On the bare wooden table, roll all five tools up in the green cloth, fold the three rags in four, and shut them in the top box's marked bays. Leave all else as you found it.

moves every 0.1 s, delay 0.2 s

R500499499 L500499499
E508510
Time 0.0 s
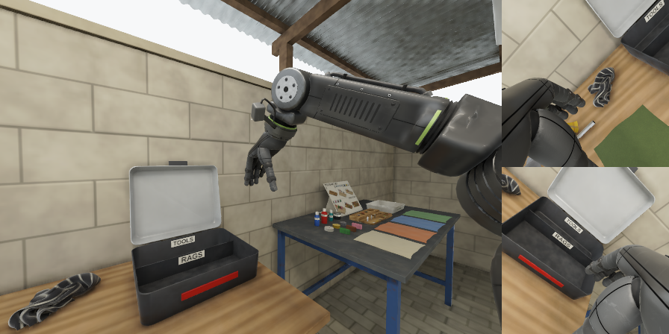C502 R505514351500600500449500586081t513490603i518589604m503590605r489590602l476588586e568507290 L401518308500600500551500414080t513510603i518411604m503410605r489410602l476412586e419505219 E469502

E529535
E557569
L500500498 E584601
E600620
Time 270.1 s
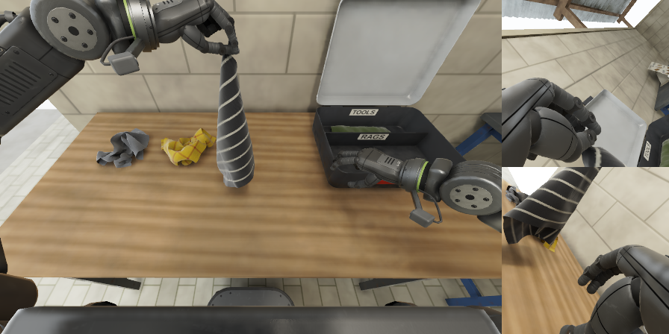C552 R557592314470590530436457564044t513511604i520568605m505568605r492533556l482533550e629559227 L491531336564571530436571470000t513459601i520455604m505458603r491464547l482465543e390550284 E500552

hold
hold
hold
hold
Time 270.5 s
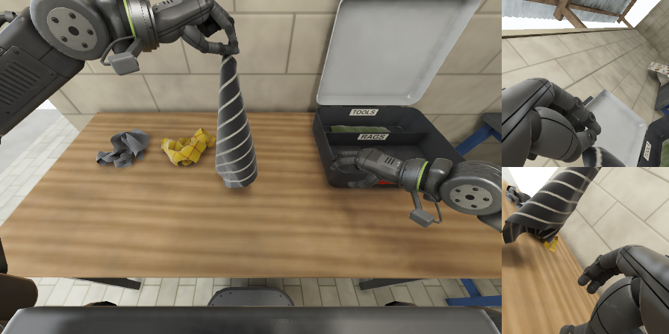C552 R557592314470590530436457564044t513511604i520568605m505568605r492534556l482533550e629559227 L491531336564571530436571470000t513459601i520455604m505458603r491464547l482465543e390550284 E500552

hold
hold
hold
hold
hold
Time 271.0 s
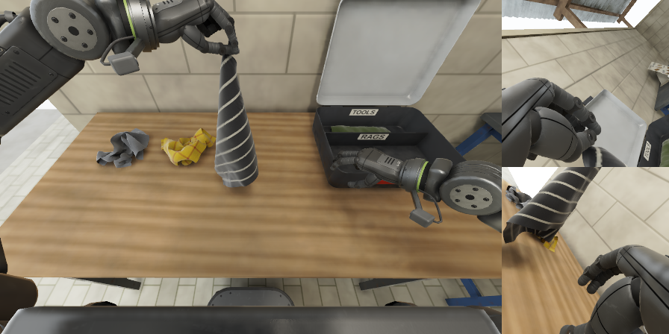C552 R557592314470590530436457564044t513511604i520568605m505568605r492534556l482533550e629559227 L491531336564571530436571470000t513459601i520455604m505458603r491464547l482465543e390550284 E500552

hold
hold
hold
hold
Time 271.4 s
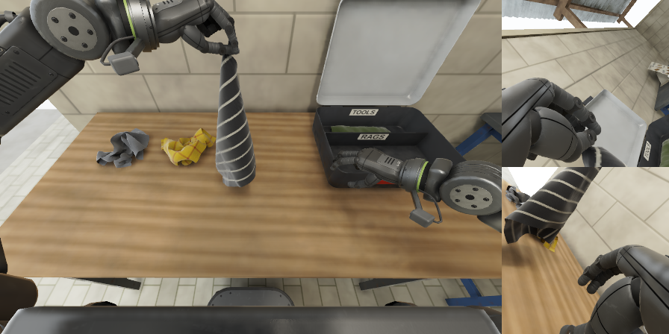C552 R557592314470590530436457564044t513511604i520568605m505568605r492533556l482533550e629559227 L491531336564571530436571470000t513459601i520455604m505458603r491464547l482465543e390550284 E500552

hold
hold
hold
hold
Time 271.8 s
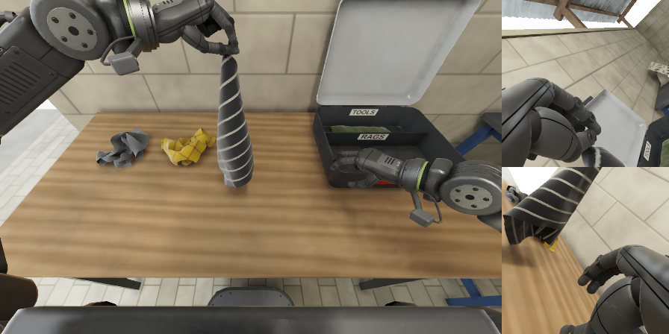C552 R557592314470590530436457564044t513511604i520568605m505568605r492534556l482533550e629559227 L491531336564571530436571470000t513459601i520455604m505458603r491464547l482465543e390550284 E500552

hold
hold
hold
hold
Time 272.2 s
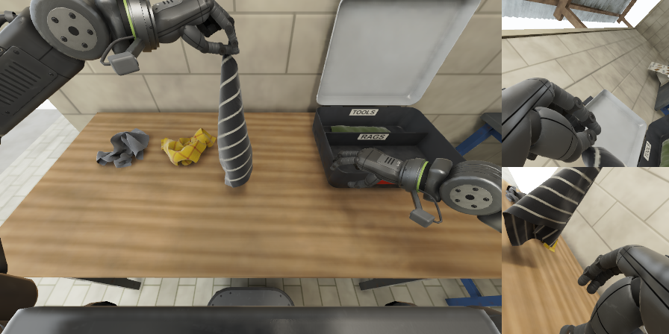C552 R557592314470590530436457564044t513511604i520568605m505568605r492534556l482533550e629559227 L491531336564571530436571470000t513459601i520455604m505458603r491464547l482465543e390550284 E500552

hold
R497500501500498500500 L498499497500502500500
R495500504500496500500t500501500 L497499495500505500500
R492501507501492501500i500499500 L496498493500509500500
R489502511502489502500 L495497491500512500500
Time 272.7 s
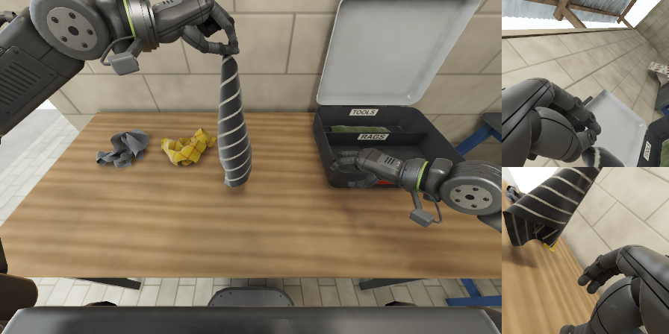C552 R557592314470590530436457563044t513511604i520568605m505568605r492533556l482533550e629559227 L491531336564571530436571470000t513459601i520455604m505458603r491464547l482465543e390550284 E500552

R487502513502488502500 L495496490500513500500
R487502513502487502500t500501500 L495496489500514500500
R487502513502487502500t500500501 L495496489500514500500e504508504
R487503513502487503500t500501500 L495496488500514500500
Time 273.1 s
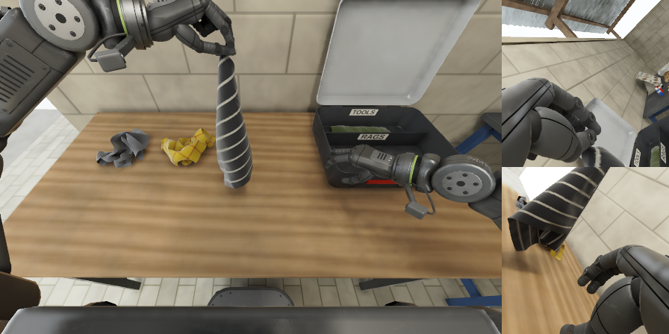C552 R553593317465590528430456556043t513512604i520567605m505568605r492534556l482533550e630556234 L490531334567571522433570477000t513459601i520455604m505458603r491464547l482465543e391553285 E500552

R486503513502487503500t500501500m500499500 L495497488500514499500
R486503514502487503500t500500499 L495497489500514499500
R486502514502486503500t500499500e494496534 L495497489500515500500e507507505
R488501512501488502500 L495497491500513500500t499505504i499502501m501500503r500502509l501502507e509506508
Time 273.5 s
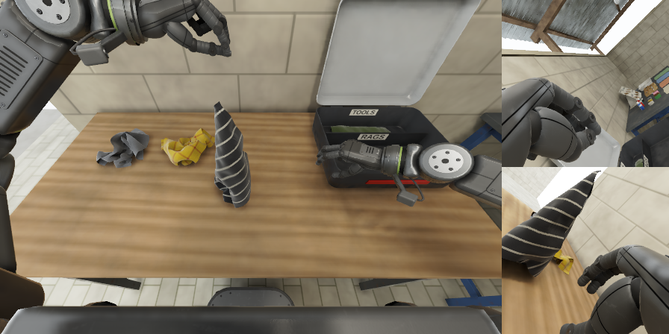C552 R549594321459588523424453544042t513512605i520567605m505567605r492534556l482533550e629551244 L488530330569571512430570487000t513458601i520455604m505459602r491464547l482465543e392555286 E500552

Lm501499503
R496500502501497501500 Lt499505502m500497502r500501507
L499499497t500493497i498508497m500503498r500500501l500500501
Lt499496498i499506498m500502499r500500497l500500498
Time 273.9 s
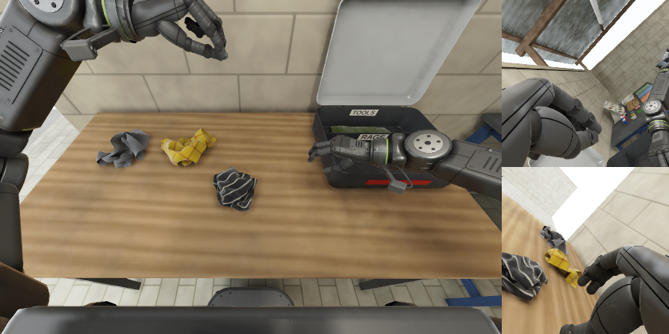C552 R545595325454587518420451533043t513511604i520567605m505567605r492534556l482533550e628550253 L487529327571571502429571498000t514461604i520454606m505460605r491466554l482467548e394558288 E500552

Lt499498500i499505499m500501500
Ll500500498
Lr500499498l500499498
Lt499500500i499504499m500499501r500499499l500499499
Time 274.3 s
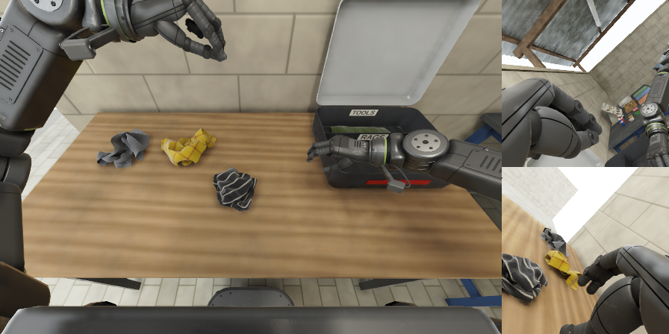C552 R545595325453587519420450532043t513511604i520567605m505567605r492534556l482533550e627551254 L487529326571571501429571498000t514461603i521455606m505460604r491466553l482467548e395558289 E500552

Lt499501500i499503499m500498501r500500501l500500501
hold
Lr500500502l501501502
Lt499500499i500502499
Lt499499499r500500501
Lm499499500
Lt499497499i499502499r500500499
Lr500500498l500499499
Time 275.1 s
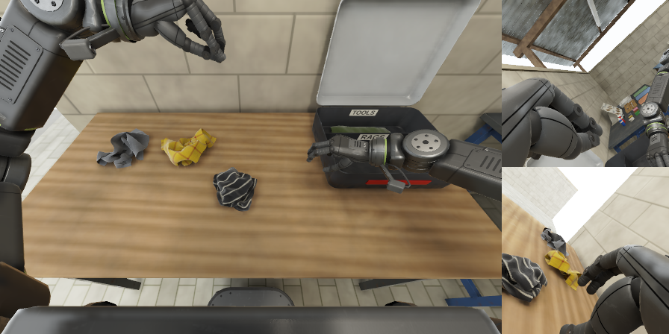C552 R545595325454587519420450532043t513511604i520567605m505567605r492534556l482533550e627551254 L487529326571571501429571498000t514463604i521458606m505460604r492466554l482467548e395558289 E500552

hold
Li500501500r500499498l500500498
Ll500500499
Ll500500499
hold
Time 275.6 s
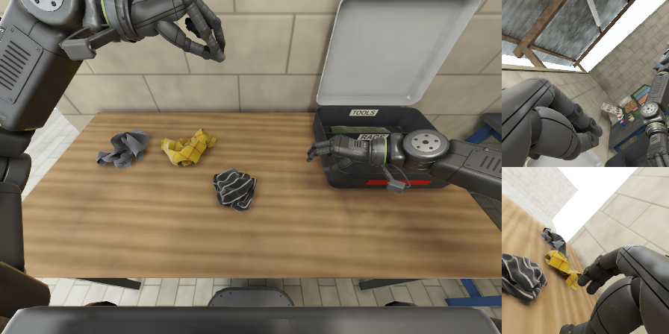C552 R545595325454587519420450532043t513511604i520567605m505567605r492534556l482533550e627551254 L487529326571571501429571498000t513462603i521457606m504460604r492466552l482467547e395558289 E500552

R499499499t500502500 L498502498t500499499
R497499498500501499500t500506500i500497500m500498500r500500499 L494508497500497503500t499502499i501497500m500497501r500501501l500500501
R495499498499502497500t500501500i500499500m500500501r500501500 L488518496500494505500t499506500i500496500m500494501r500500502
R492500497498504495500i500499500m500499500 L481529495500491509500t499514501i500490500m500487502r500500503
R489500497497505494500 L476538494499488511500t499508501i501494500m500493501r500500502l500500501
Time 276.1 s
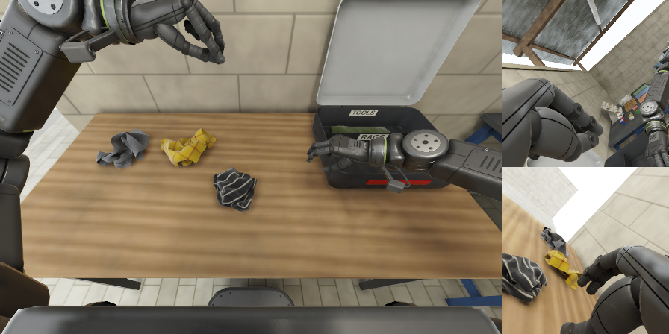C552 R545595325454587519420450533039t513515605i520566605m505566605r492534555l482533550e627551254 L486531326570572502428570497000t513462603i521456606m504459604r492466552l482467547e394558288 E500552

R487500496497506494500 L474543494498487513500t500509500i500492499m501492500r500500502l500500501
R486499497497507494500r500499500 L474544494498486513500t500503500i500496499m501497500l500500501
R486500497497507493500e496486512 L476544494497486514500t500508501i499492500m501492500r500501501l500500501
R486500497497507493500e494483515 L478543494497485514500t500504501i499496500m500496500
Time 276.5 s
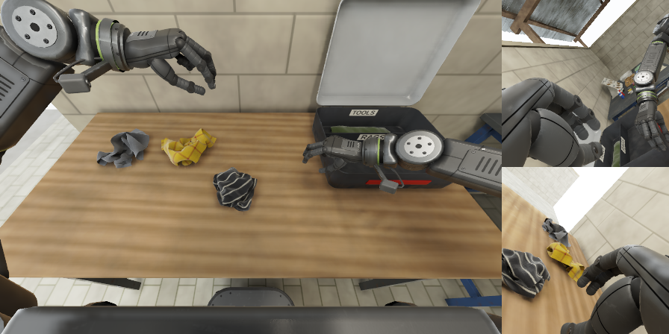C552 R542595324461590518419457539040t512513604i520566605m505565605r492534556l482533550e627549256 L479543325560579510422561487013t512474604i521448606m504448605r492466555l482467548e387559279 E500552

R485500497496508493500e492482517 L481543495496485513500t500508501i499492500m500492500l501500501
R484500497496508493500e491481519 L483542495496485513500t500502500i499498499m500498499l501501501e487493476
R484501497495508493500e490483520 L486541496496485512500t500506500i500494500m501494500
R484501498496509493500 L488540497495485512500t500502500i500499500m501499500
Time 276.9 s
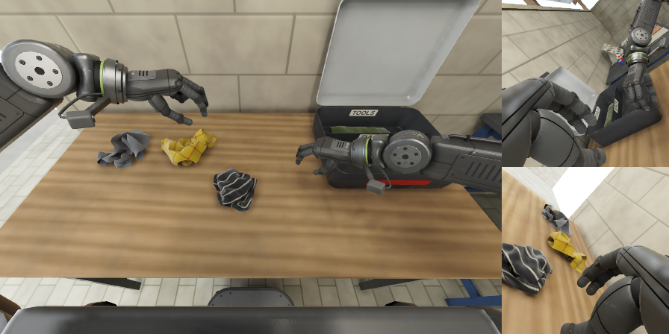C552 R537596324469594518419465547040t512513605i520566605m505565605r492533556l482533550e625544260 L472558324546588515417548471027t512481605i520441606m505441606r492467555l482467549e380558269 E500552

R484502499496510494500 L491540497495485512500t500505500i500495500m500495500
R483501500496510494500e490499522 L494539498494485512500
R482501500495510494500 L497539498494484511500
R482502500495510494500 L499538499493484511500
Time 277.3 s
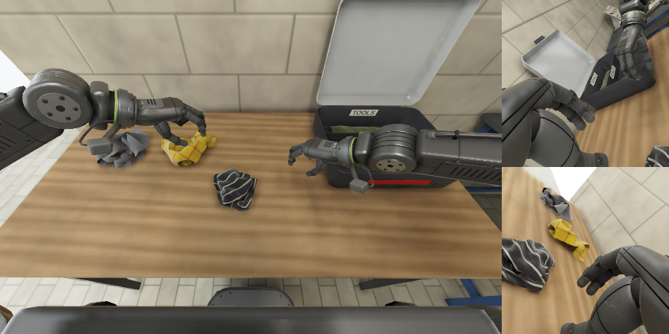C552 R533597323479597515422474556040t512513604i520566605m505565605r492533556l482533550e622539266 L468571323531594516418535455035t512485605i520437605m505437605r492467555l482468550e377557264 E500552

R482503500495511494500 L501538499493484510500
R481504500494511494500 L502536500493484510500
R480505500494512493500 L503535500493484509500
R479507500493512493500 L504534500492484509500
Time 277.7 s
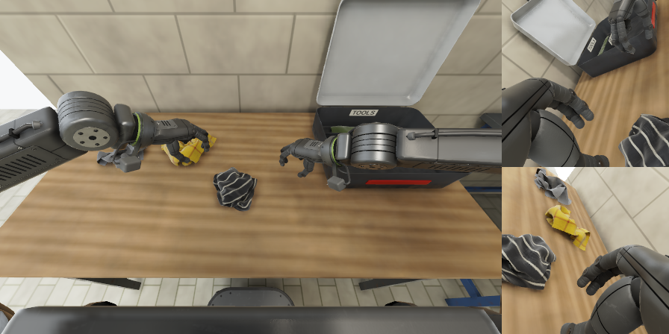C552 R527598323487598512427483566040t512513605i520566605m505565605r492533556l482533550e618539274 L467584323517598513424521439039t512486604i520435605m505435605r492467555l482468550e378558265 E500552

R478508499493512494500 L505534500492484509500
R479508499493512494500 L507531500492485508500
R483507499495510495500 L507526499493487506500
R487505499496508496500 L506518499495490504500
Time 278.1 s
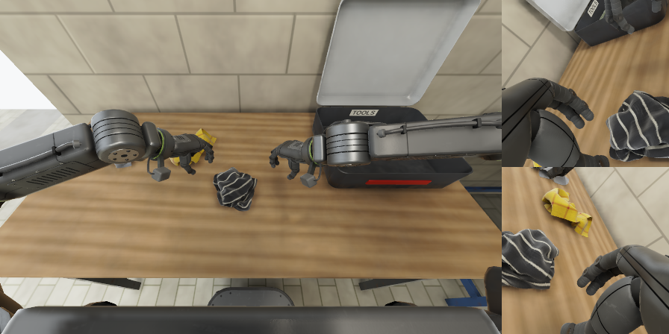C552 R521600323496600505436494576040t512513605i520566605m505565605r492533556l482533550e610537284 L468596323505600506435508425039t512486604i520435605m505435605r492467555l482468550e382562271 E500552

R492503499 L504510499
L502504499
hold
hold
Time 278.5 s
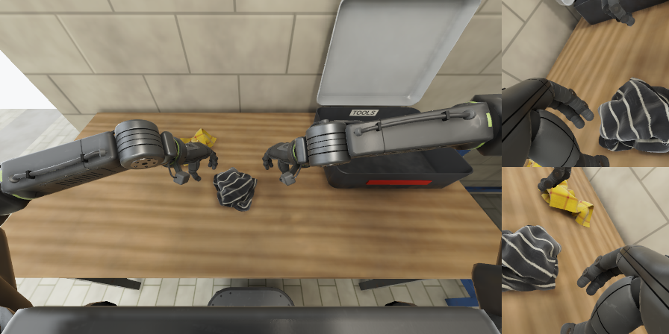C552 R517602323500600500442500582040t512513604i520566605m505565605r492533556l482533550e602536291 L469602323501600500443501418039t512486604i520435605m505435605r492467555l482468550e385566276 E500552

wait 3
R501499499
hold
hold
R501500499
hold
hold
R501500500 L503500503500503500500t501501500
R502500501501499501500t500501500i500499500 L506501507500507500500t501502500i500499500m500499500e505498507
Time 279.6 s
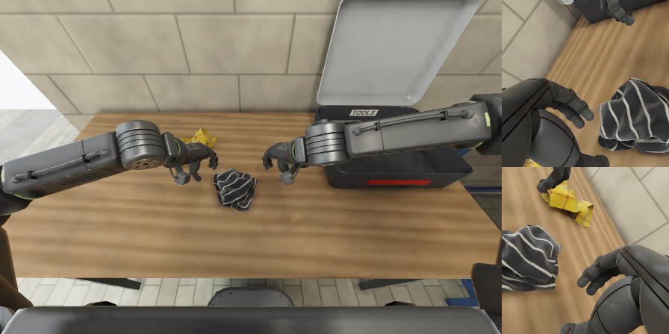C552 R517602323500600500442500582040t512513604i520566605m505565605r492533556l482533550e602536292 L469602323500600500443501418039t512486604i520435605m505435605r492467555l482468550e386566276 E500552

R503501503502498502500 L510503513500513500500
R504502504503496503500 L513505518500517501500i500498500m500498500
R505504505504494503500 L514508520500520501500t500501500
R506506506504493503500 L515510521500521500500
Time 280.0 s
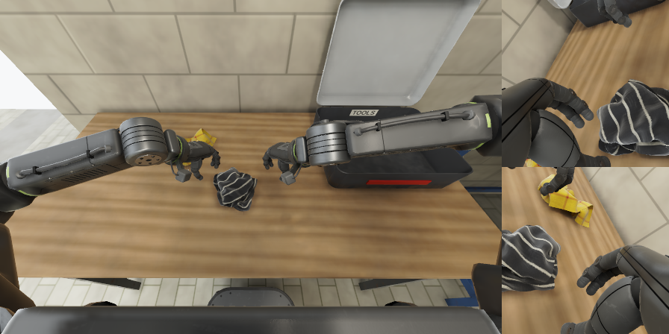C552 R517602324500600501442499581039t513513605i520565605m505565605r492533556l482533550e603537291 L470602325500600500438500422041t513488604i520434605m505434605r492467555l482468550e387566278 E500552

R506508507504492504500m500499500 L514512521500521500500
R505509507504491504500t500501500i500499500 L514514520500521500500
R505510508505490505500t500505500i500498500m500498500r500500499 L513515520500520500500
R505511508505489505500t500501500r500501500 L513516520500520500500
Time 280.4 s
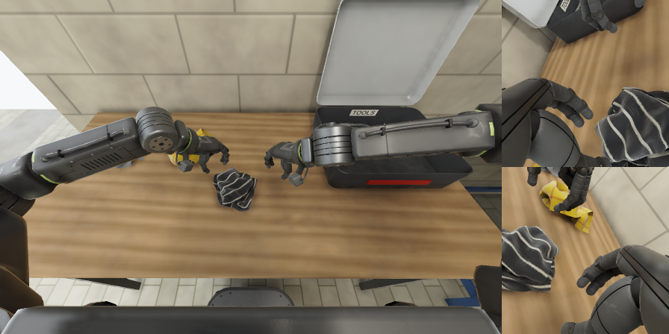C552 R519604326496600505436494577039t513514605i520565605m505565605r492533556l482533550e606539289 L475606332500600499422499438043t513488604i520433605m505433605r492467555l482468550e391567283 E500552

R506513509505488505500t500504500i500498500m500498500 L512517519501520500500
R506514509505487506500t500499500i500499500m500501500e504505496 L512519519501520500500
R506519510505485506500m500500501 L511521518501519499500
R506522511505484507500t500499500 L510523517500518499500
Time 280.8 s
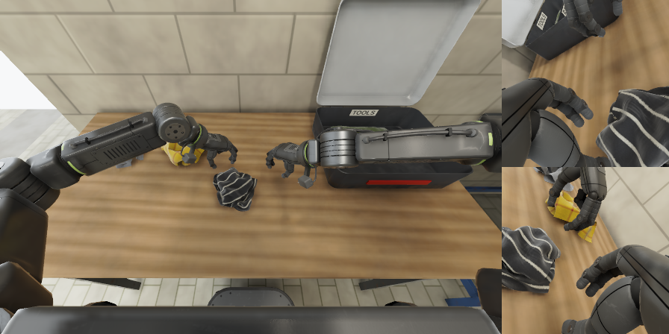C552 R520608329490599509428486568034t513516605i520563605m505563605r492534555l482533550e609543286 L479611339499600499410499457043t513488604i520433605m505433605r492467555l482468550e397570288 E500552

R505522510505485506500m500499500 L508522514500515500500
R504518508504488505500 L506518510500512500500
R502511504503493503500 L504511506501507500500
hold
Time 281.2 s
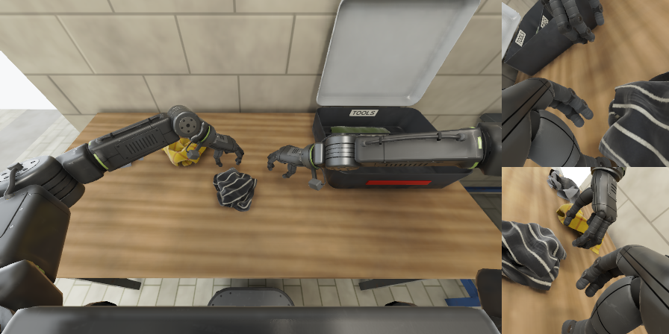C552 R521614333481597512419478554035t513516605i520563605m505563606r492534556l482533550e609544286 L482618345500600499403500476043t513488604i520433605m505433605r492467555l482468550e404574292 E500552

R500501500
hold
hold
hold
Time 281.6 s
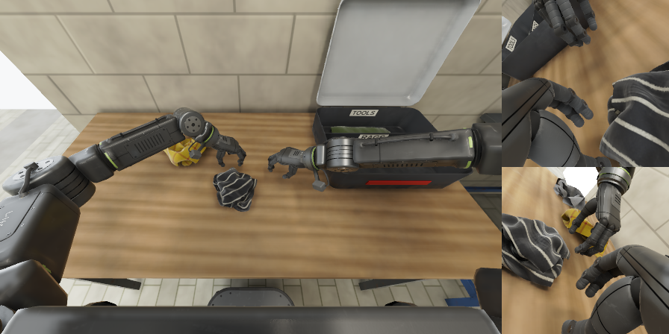C552 R522617334478597513416474548034t513516605i520563605m505563605r492534556l482533550e608544287 L483621346500600500402500482043t513488604i520433605m505433605r492467555l482468550e407575294 E500552

hold
hold
R499499498
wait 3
L500502499
L500505499
L500510498
L500513498
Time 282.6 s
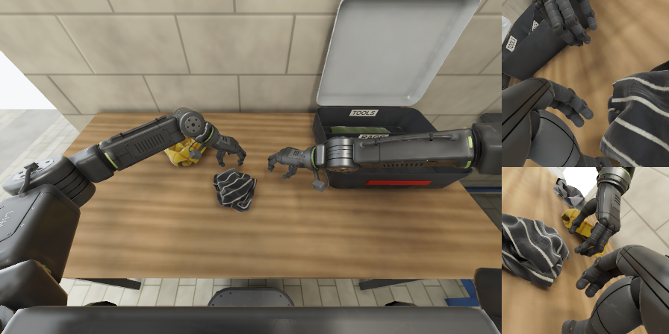C552 R522617334478597513416474548034t513516605i520563605m505563605r492534556l482533550e608544287 L483621347500600500402500482043t513488604i520433605m505433605r492467555l482468550e407575294 E500552

L501515498
L501516498
L501516498
L501516498
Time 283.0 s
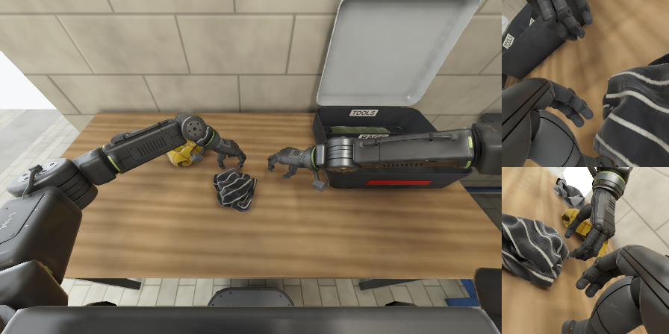C552 R522617334478597513416474548034t513516605i520563605m505563605r492534556l482533550e608544287 L483625346500600500402500482043t513488604i520433605m505433605r492467555l482468550e407577293 E500552

L501513499
L501510499
hold
L500502499
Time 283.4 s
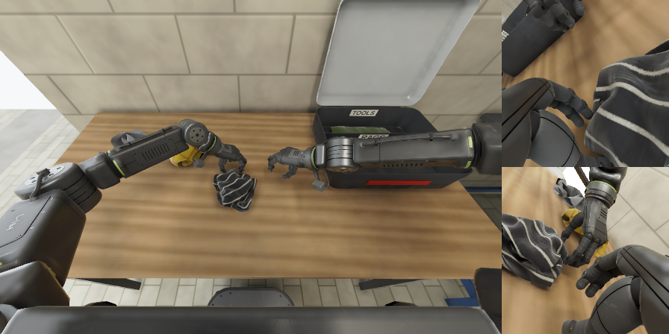C552 R522617334478597513416474548034t513516605i520563605m505563605r492534556l482533550e608544287 L484630346500600500402500482043t513488604i520433605m505433605r492467555l482468550e408579293 E500552

hold
hold
Lt500498500i500503500m500503500
Lt500493500
Lt501486498i500506499m500506499r500500498l500500498
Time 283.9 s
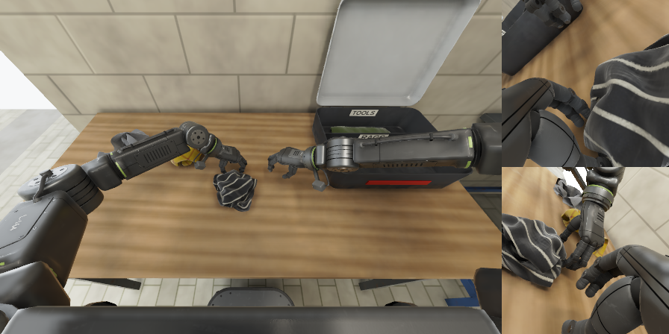C552 R522617334478597513416474548034t513516605i520563605m505563605r492534556l482533550e608544287 L484632346500600500402500482043t513488604i520433605m505433605r492467555l482468550e408580293 E500552

Lt501482497i499508499m500508498
Lt501485496i499509499m500508498r500500497l501500498
Lt500492498m500506499l501499498
Li500504500m500504500r500500498
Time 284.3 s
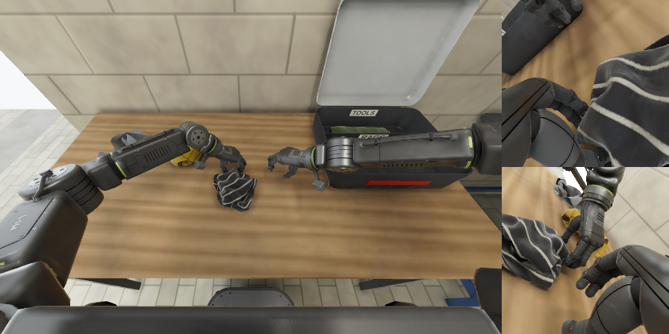C552 R522617334478597513416474548034t513516605i520563605m505563605r492534556l482533550e608544287 L484632346500600500402500482024t514476603i520439605m505439604r492467554l482467548e408580293 E500552

Lt500500501r500500498l500500498
Lt500499501i500503500m500502501r500500498l500500498
Lt500493498i500506499m500505499r500500498
Lt501490497i500507498m500506498r500500498l500499498
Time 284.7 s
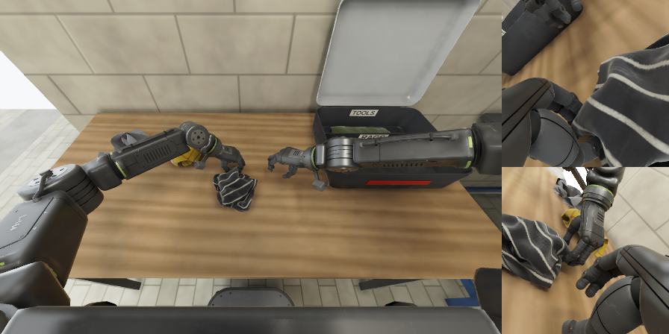C552 R522617334478597513416474548034t513516605i520563605m505563605r492534556l482533550e608544287 L484632346500600500402500482010t514468601i519446604m505445603r492467552l483467546e408580293 E500552

Lt501489496i500507498m500507498r500499498
hold
Lt500495498i499504499m500504499l500499499
Lt501495498i499505499m500503499r500499499
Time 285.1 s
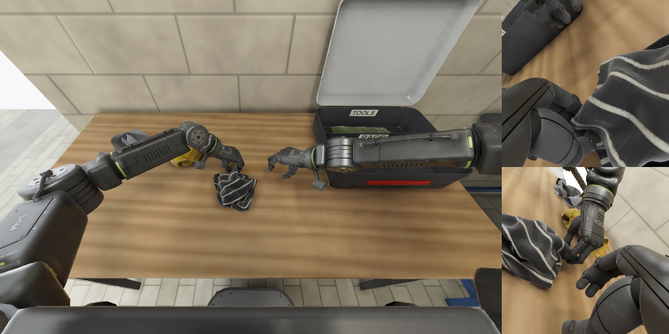C552 R522617334478597513416474548034t513516605i520563605m505563605r492534556l482533550e608544287 L484632346500600500402500482000t514460599i519452603m505452602r492467549l482466544e408580293 E500552

Lm500503499
Lt501494498i499506499m500503500
Li499506498m500504499r499499499
Lt501493498
Lt501492497i499507498m500504499
Lr500499500
Li499508497m499505498
Lt501491496
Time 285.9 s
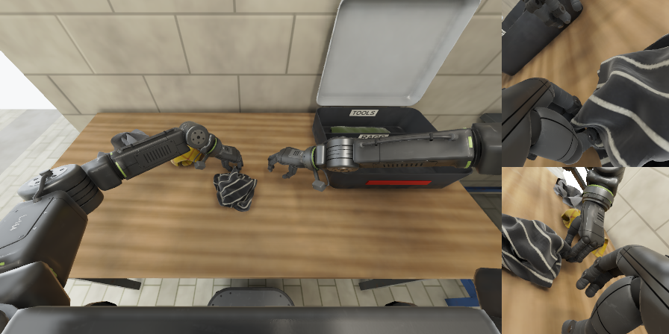C552 R522617334478597513416474548034t513516605i520563605m505563605r492534556l482533550e608544287 L484632346500600500402500482000t514458600i519453604m505455603r491465547l482465543e408580293 E500552

Li499508497
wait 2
L499494498e499494503
L498488498
L496478498
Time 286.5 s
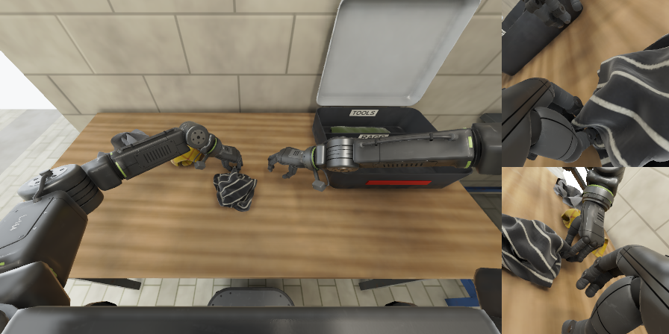C552 R522617334478597513416474548034t513516605i520563605m505563605r492534556l482533550e608544287 L484632346500600500402500482000t514458600i520454604m504456603r491464547l482465543e408580293 E500552

L494472498m500505498
L492467498
L491466497
L490465497500500499500i498508497
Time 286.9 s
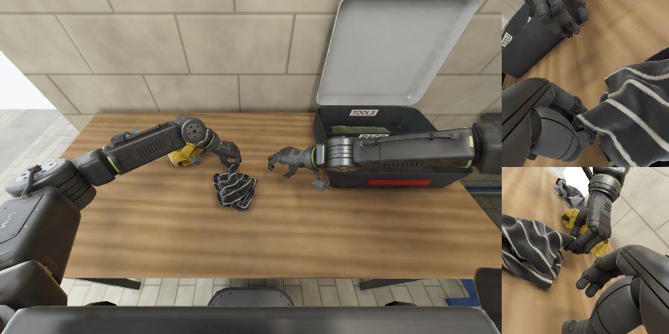C552 R522617334478597513416474548034t513516605i520563605m505563605r492534556l482533550e608543287 L483625346500600500402500482000t514458600i520454604m504457603r491464547l482465543e407577293 E500552

L489466497500500497500t501491496
L487466497500500496500
L485466497501500495500
L484467497501501494500
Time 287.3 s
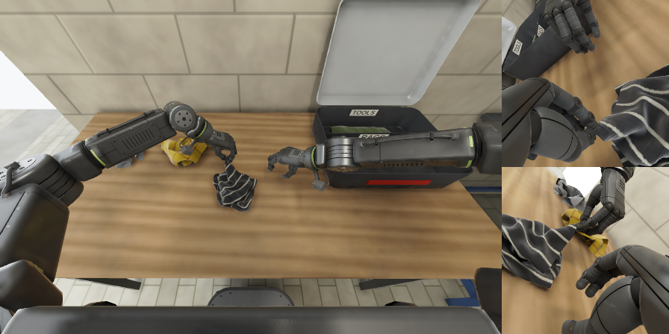C552 R522617334478597513416474548034t513516605i520563605m505563605r492534556l482533550e608543287 L480614345501600500402501482000t513458600i520455605m504457603r491464547l482465543e403572292 E500552

L483468497501501493500t499508504i500500501m501497503r500502508l500502507
L488477498t499506504i500503501m501500503
L493487498i500504500m501502502
Lt500497499i499505498m500503498
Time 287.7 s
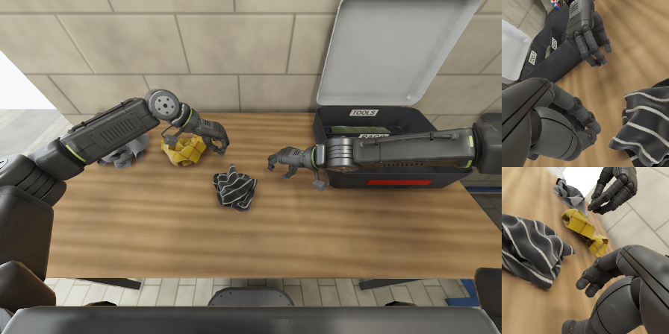C552 R522617334478597513416474548034t513516605i520563605m505563605r492534556l482533550e608543287 L475604345508600501402508483000t513460602i520454606m505456604r492466551l482467546e398569289 E500552

Lt501488495i497508497m499506496r500500498l501500498
Lt500496499i499504499m500502499
Li499504499
L501500499t500499500r500500498
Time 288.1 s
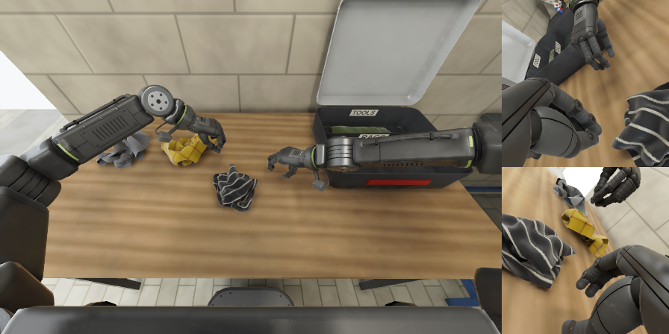C552 R522617334478597513416474548034t513516605i520563605m505563605r492534556l482533550e608543287 L474602345509600501402510483000t513460603i520456606m505458604r492466554l482467549e397569288 E500552

L502503499500500501500t499501500i499501499m500499500r500499500
L505506499500501502500t499504500i499499499m500498500r500500502l500500501
L508510498500501503500t499511500i500493500m500491500r500500502
L510513498500502504500t499506501i500498500m500497500r500500502
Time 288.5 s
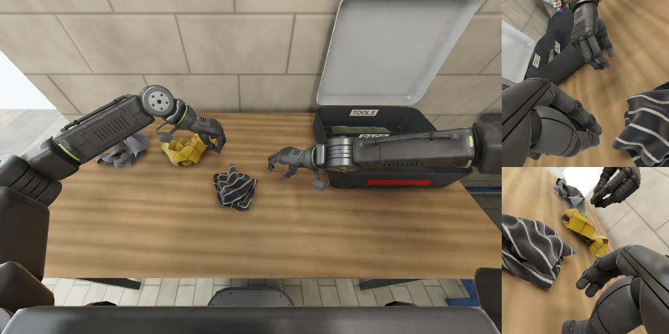C552 R522617334478597513416474548034t513516605i520563605m505563605r492534556l482533550e608543287 L474602345509600501402509483000t513462604i520455606m505457605r492466553l482467547e397569288 E500552

L511515499500502505500t500508500i500494500m500493500l500500502
L511516499499503505500t500503500i500497500m500497500r500500501
L510516499499503504500t500508500i500492500m500492500
L510516498500503503500t500503500i500498500m500498500
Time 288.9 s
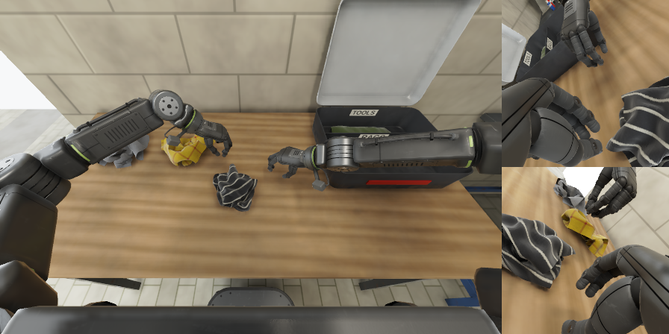C552 R522617334478597513416474548034t513516605i520563605m505563605r492534556l482533550e608543287 L477607344505600501401505485008t513471604i520450605m505450605r492466555l482467549e400570290 E500552

L509517498500503503500t500507500i500494500m500494500
L509517499500503502500t500503500i500498500m500498500
L508518499500504501500t500508500i500493500m500492500
L508518499500504500500t500509500i500491500m500491500
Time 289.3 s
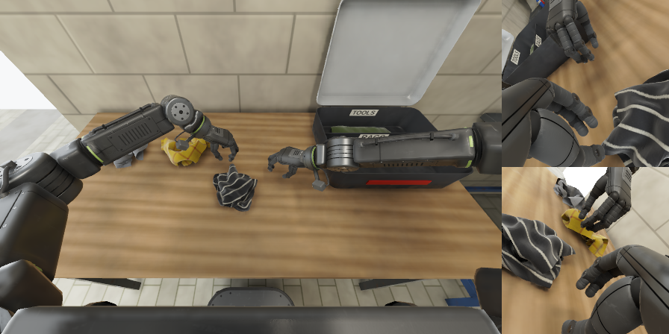C552 R522617334478597513416474548034t513516605i520563605m505563605r492534556l482533550e608543287 L480612344501600500401501488020t513477604i520444605m505444605r492466555l482467550e403572292 E500552

L507518499501505500500m500492500
L507518499501505500500
L505518498
L503518499500502500500
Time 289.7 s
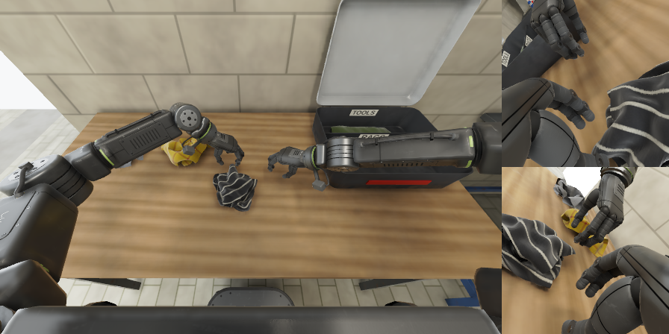C552 R522617334478597513416474548034t513516605i520563605m505563605r492534556l482533550e608543287 L482618344500600500400500493037t512486604i520436606m505435605r492466555l482467550e406574293 E500552

L501518498
L500518498500501500500
L500515498
L500511498
